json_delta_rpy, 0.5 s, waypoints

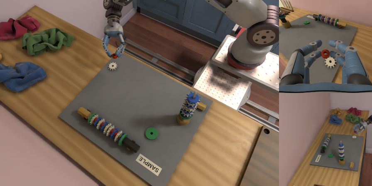R 653 -531 118, 74 52 -42, 58 -82 1, 15, tips 18 -16 146, 18 16 145, -18 18 146, -18 -19 146. Base. Camera 1074 -55 853, -37 -30 -88, -57 82 -4

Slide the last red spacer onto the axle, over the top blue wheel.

{"arm": {"position": {"x": 26.9, "y": 167.8, "z": 88.2}, "rotation": {"roll": 0.6, "pitch": 0.1, "yaw": 7.5}, "thumb": {"thumb_x": 0.0, "thumb_y": -0.4, "thumb_z": -0.1}, "index": {"index_x": 0.0, "index_y": 0.1, "index_z": -0.1}, "middle": {"middle_x": 0.0, "middle_y": -3.0, "middle_z": -0.6}, "ring": {"ring_x": 0.0, "ring_y": 4.0, "ring_z": -1.3}}}
